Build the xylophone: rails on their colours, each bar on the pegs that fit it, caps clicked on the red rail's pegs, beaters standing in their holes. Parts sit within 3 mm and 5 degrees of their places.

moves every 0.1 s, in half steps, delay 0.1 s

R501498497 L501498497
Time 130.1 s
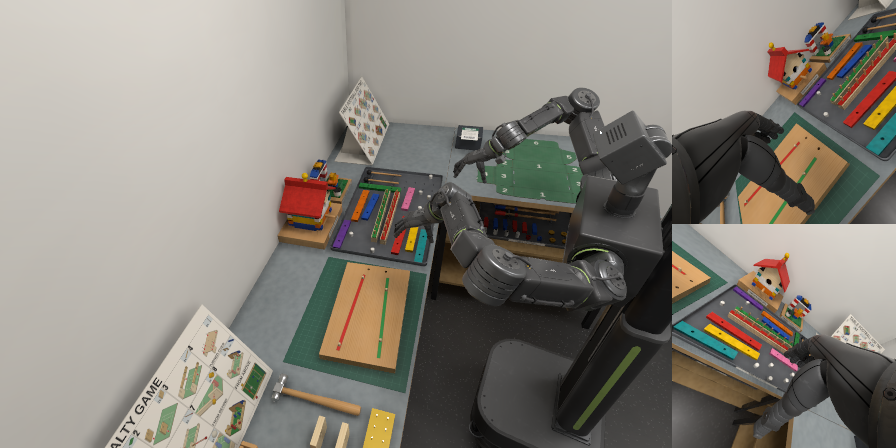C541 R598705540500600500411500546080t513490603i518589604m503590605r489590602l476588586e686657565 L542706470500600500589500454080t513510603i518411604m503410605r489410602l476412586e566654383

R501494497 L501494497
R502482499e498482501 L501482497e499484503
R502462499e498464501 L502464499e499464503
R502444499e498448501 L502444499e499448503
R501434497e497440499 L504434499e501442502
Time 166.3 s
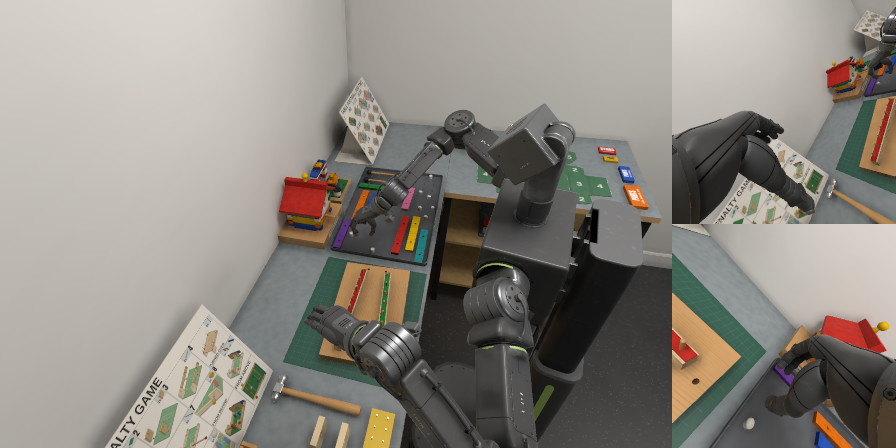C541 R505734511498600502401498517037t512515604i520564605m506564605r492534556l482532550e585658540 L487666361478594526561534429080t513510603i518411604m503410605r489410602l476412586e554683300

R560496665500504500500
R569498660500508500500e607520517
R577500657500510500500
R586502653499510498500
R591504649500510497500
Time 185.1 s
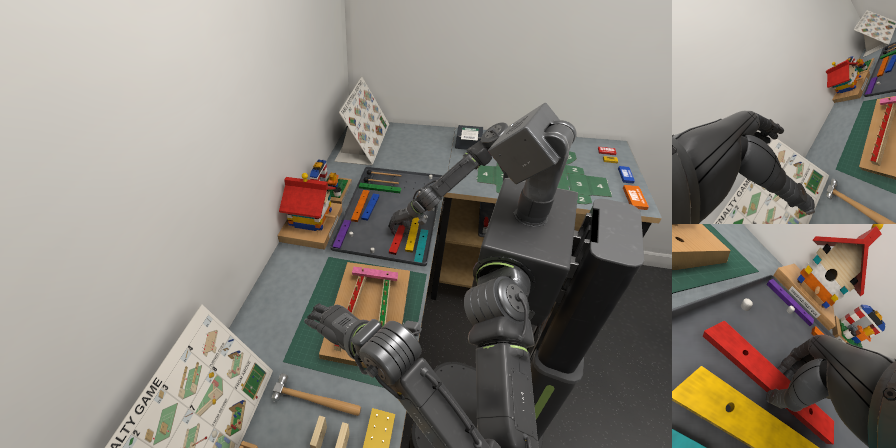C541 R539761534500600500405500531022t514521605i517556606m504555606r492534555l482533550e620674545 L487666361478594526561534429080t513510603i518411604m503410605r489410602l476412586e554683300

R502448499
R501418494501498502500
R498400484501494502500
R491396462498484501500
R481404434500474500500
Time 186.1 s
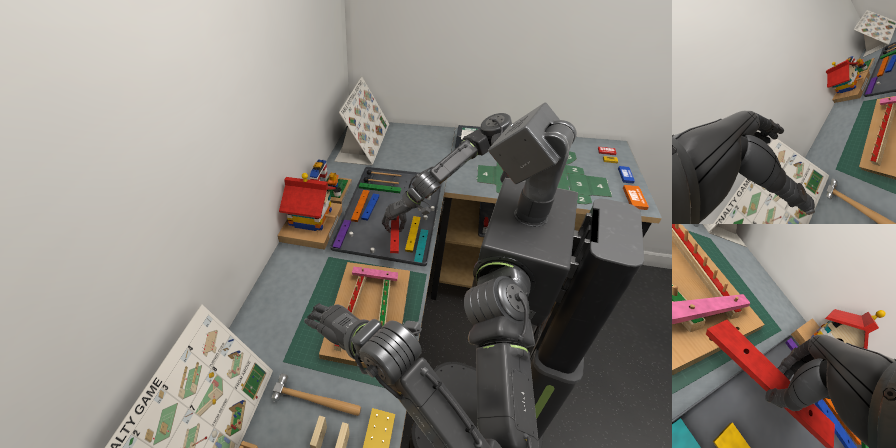C541 R530736509500600501400500497022t515521605i517556606m504555605r492534555l482533550e617665545 L487666361478594526561534429080t513510603i518411604m503410605r489410602l476412586e554682300

R449492334498436501500e353484477
R449494334497436500500
R449496334498436501500
R448498332498436501500
R448498332498436501500e345476411
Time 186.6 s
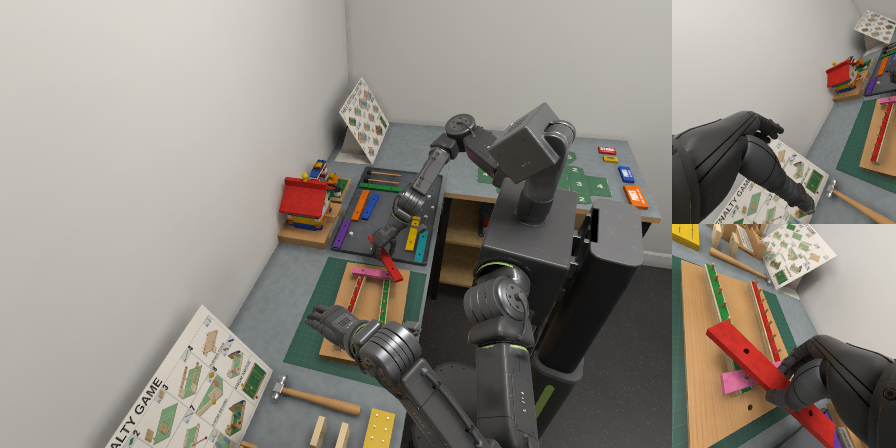C541 R518735471500600501414501449022t515521605i517556606m504555605r492534555l482533550e580662538 L487666361478594526561534429080t513510603i518411604m503410605r489410602l476412586e554682300

R448500332498436501500e351470394
R447502335498436501500e362472381
R447504335498436501500e376486370
R447502335498436501500e396526376
R447504335498436501500
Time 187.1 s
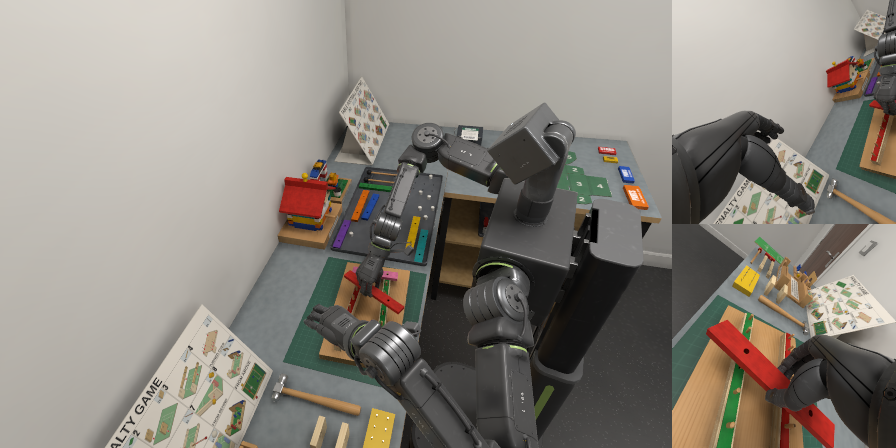C541 R506735437500600502446502416022t515521605i517556606m504555605r492534555l482533550e552658514 L486666360478594526561534429080t513510603i518411604m503410605r489410602l476412586e554683300

R449504341497440502500
R458506362496448501500
R469510391496458501500e467588408
R482520429497472502500e483586433
R491528462e496576461
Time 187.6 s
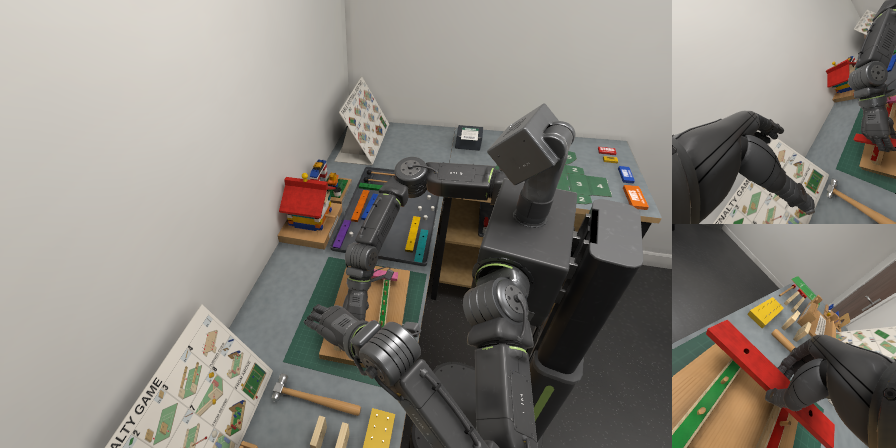C541 R497737410500600501479501402022t515521605i517556606m504555605r492534555l482533550e541674493 L486666360478594526561534429080t513510603i518411604m503410605r489410602l476412586e554683300

R496524485
hold
R502504499
hold
hold
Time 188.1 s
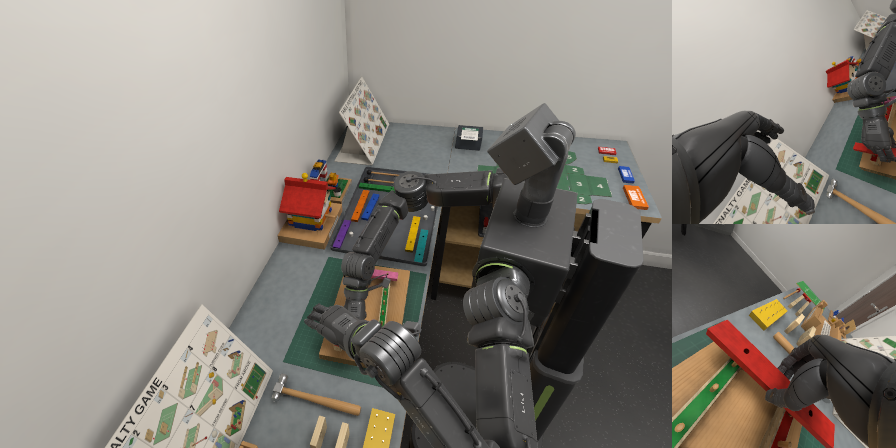C541 R496741408499600501481500402022t515521605i517556606m504555605r492534555l482533550e541680491 L487666361478594526561534429080t513510603i518411604m503410605r489410602l476412586e554683300

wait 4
R504498502
hold
hold
hold
R503498500500498500500
R501500502499496498500
R501504502500494497500e501520492
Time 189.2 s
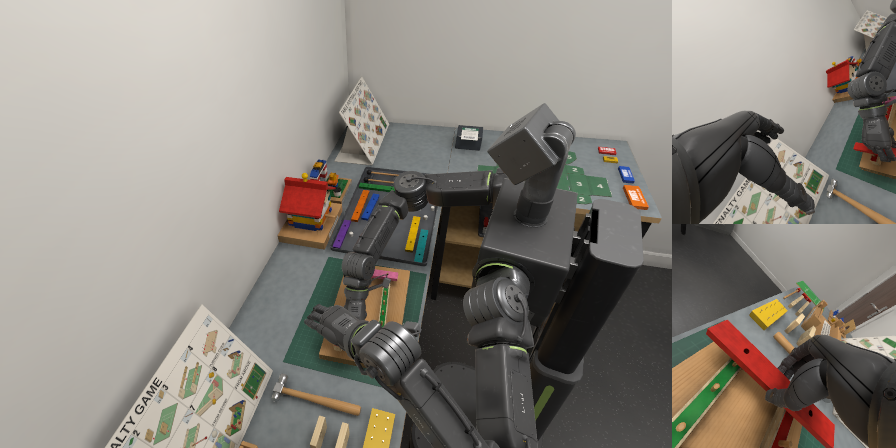C541 R497741409499600501481500402022t515521605i517556606m504555605r492534555l482533550e541680491 L487666361478594526561534429080t513510603i518411604m503410605r489410602l476412586e554683300

R501506502500492497500e503526490
R503508500500492497500
R503508500e504526492
R503510500e505528494
R501510502e506528495
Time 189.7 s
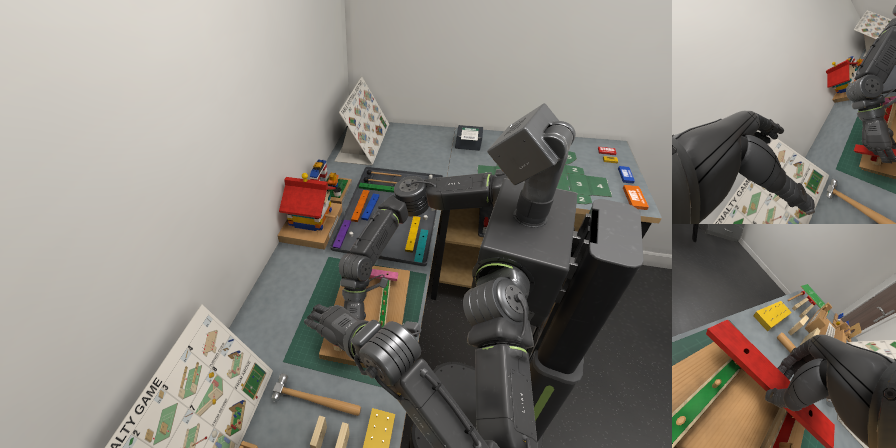C541 R496742409501600501486501401022t515521605i517556606m504555605r492534555l482533550e541685490 L487666361478594526561534429080t513510603i518411604m503410605r489410602l476412586e554683300

R501512502e506524495
R501510502e506522495
R503512500e508526494
R503510500e508526494
R504512502
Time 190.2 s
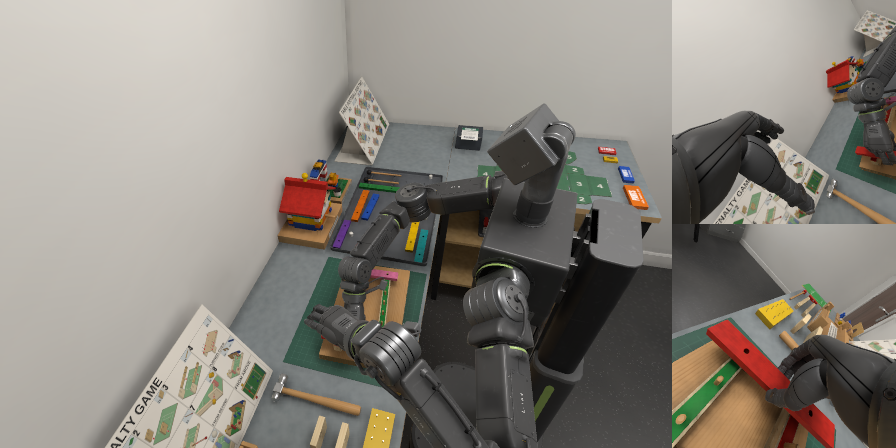C541 R496745409501600501486501401022t515521605i517556606m504555605r492534555l482533550e543690489 L487666361478594526561534429080t513510603i518411604m503410605r489410602l476412586e554683300

R504512502
R503512500
R503510500
R503510500
hold
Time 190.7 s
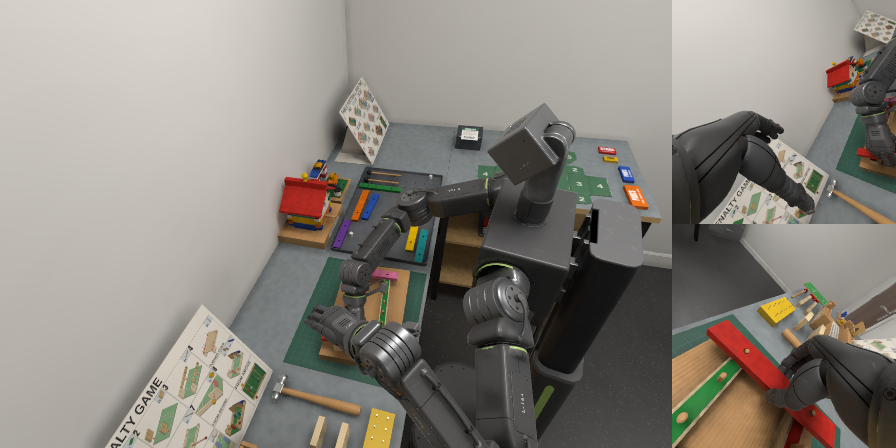C541 R496748409501600501486501401022t515521605i517556606m504555605r492534555l482533550e544693488 L487666361478594526561534429080t513510603i518411604m503410605r489410602l476412586e554683300

hold
hold
Rt496493499i500507500m500506500
Rt495484499i500512500m501511500
Rt495484498i499512500m501510499
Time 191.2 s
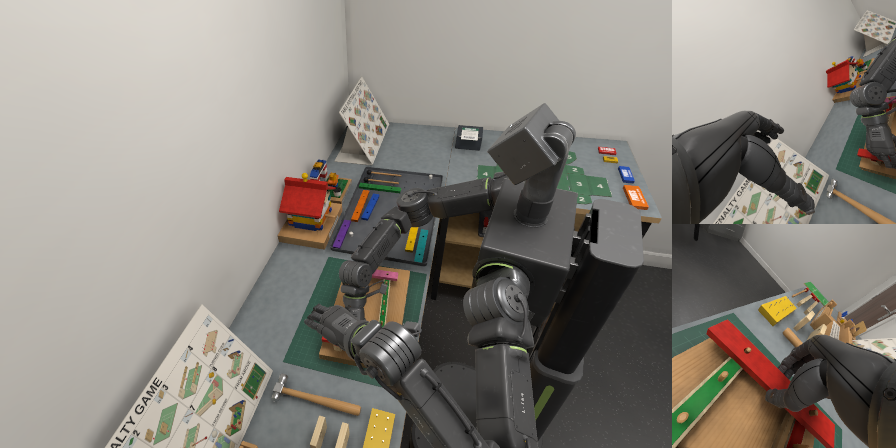C541 R496749409501600501486501401025t514520605i517559606m504557605r492534555l482533550e544694488 L487666361478594526561534429080t513510603i518411604m503410605r489410602l476412586e554683300

Ri500508500m500511499
Rt499499500i501500500m499503500
Rt500506501i501497500m499499501
Rt500508501i501496500
Rm499497500
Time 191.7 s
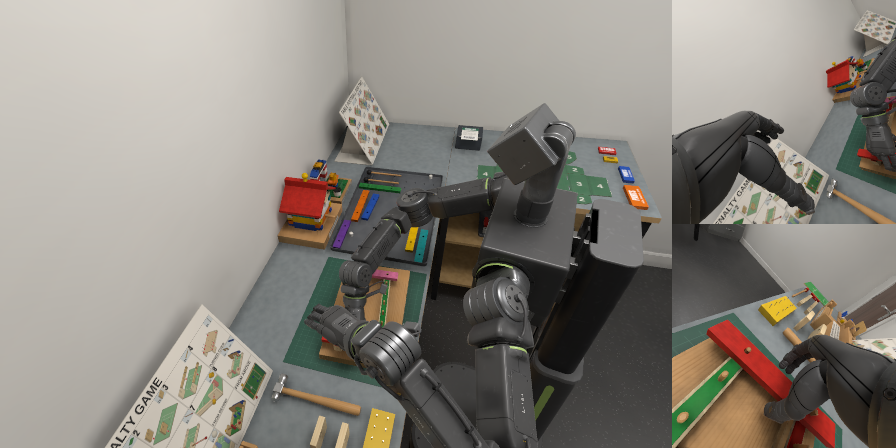C541 R496749409501600501486501401044t510509605i517566606m504566605r492534555l482533550e544694488 L487666361478594526561534429080t513510603i518411604m503410605r489410602l476412586e554683300

Rt500504500
hold
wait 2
R503476500t503503500i502498500m502499500
R504452505500502500500t503508499i502495499m502497499r500500499l500500499
R504436529500508500500t502503500i502498500m502499500r500501500l501500500
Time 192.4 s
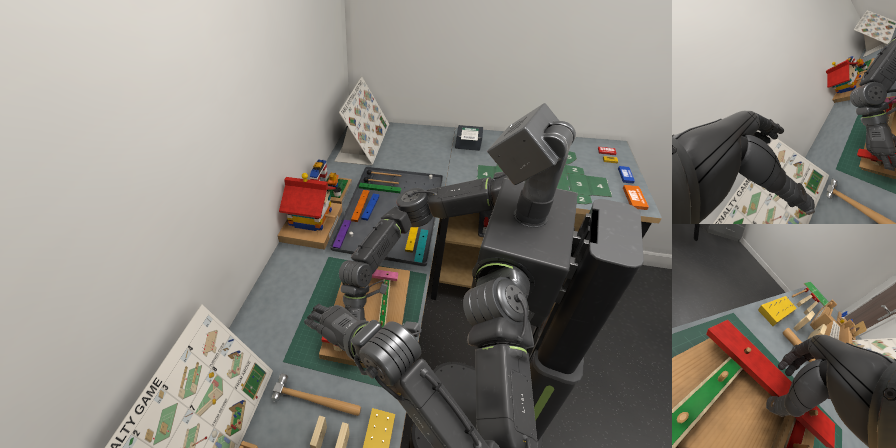C541 R496747409501600501486501401035t511516605i518564606m504564605r492533555l482533550e544692489 L487666361478594526561534429080t513510603i518411604m503410605r489410602l476412586e554683300

R508438561500518500500t501499500i501500500
R512454603500530500500t500496500r500500501l500500501
R517472637500540500500
R519486657500546500500e572482631
R523492665500550500500e584480627
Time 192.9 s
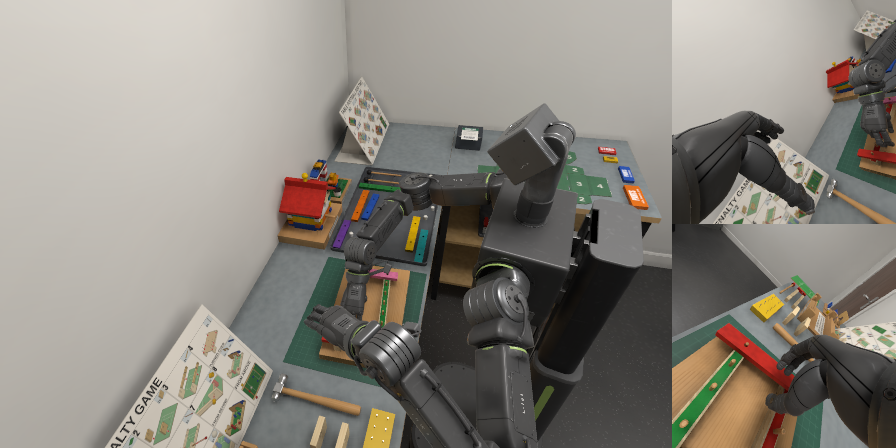C541 R498737423501600501472501404034t513516604i520563606m505563605r492534556l482533550e548688504 L487666361478594526561534429080t513510603i518411604m503410605r489410602l476412586e554683300

R521494666499550498500e591478617
R521494666499552498500
R521494669502552499500
R521494669502550499500
R521496669502550499500
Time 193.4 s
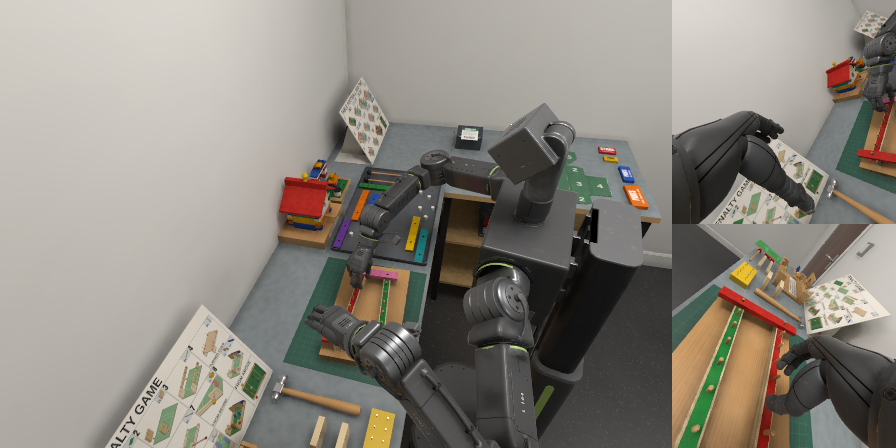C541 R502736461501600500436500423034t513516604i520563606m505563605r492534556l482533550e572683531 L487666361478594526561534429080t513510603i518411604m503410605r489410602l476412586e554683300

R521498666500550500500
R519498667500550500500
R519498667502550499500e594480540
R521500669502552499500e585478531
R519502667502552499500e578478524
